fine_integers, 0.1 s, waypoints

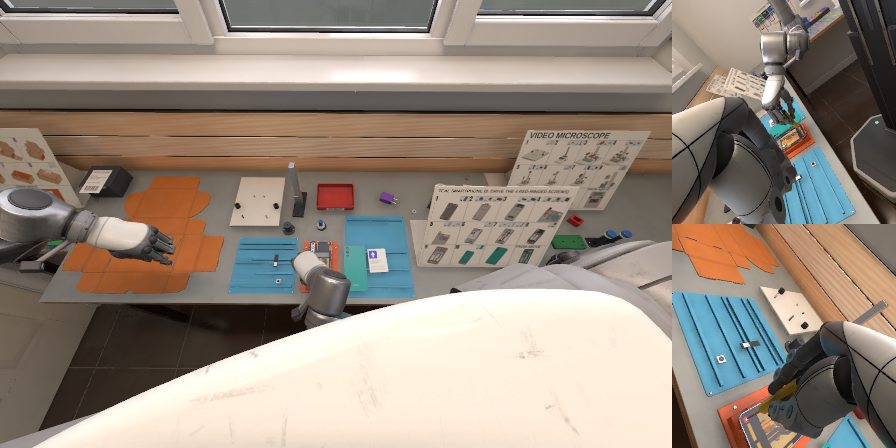R 365 -10 118, 8 -3 -100, 96 28 7, 4, tips 17 38 134, 26 59 135, 8 58 135, -11 38 70. L 451 300 273, -6 -16 -98, 31 94 -17, 0, tips 23 -48 87, 19 -52 135, 6 -47 80, -11 -44 71. Base. Head -18 60. Camera 117 -18 828, 47 -16 -87, -31 -95 0
36454,-961,11803,18387,24496,357,411,1656,3813,13351,2601,5889,13523,757,5800,13498,-1078,3792,7028,45106,29982,27278,-4882,-30614,2678,0,2254,-4781,8652,1878,-5219,13471,622,-4666,7992,-1066,-4352,7108,0,0,0,-3152,10462

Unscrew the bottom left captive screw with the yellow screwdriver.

36509,-984,11378,18397,24526,308,0,1956,5514,12758,2356,4971,13161,629,4791,12988,-1080,3790,7035,45145,29999,27257,-4882,-30612,2675,0,2300,-4784,8657,1825,-5235,13481,622,-4666,7983,-1064,-4353,7099,-30,11,1,-3127,10462
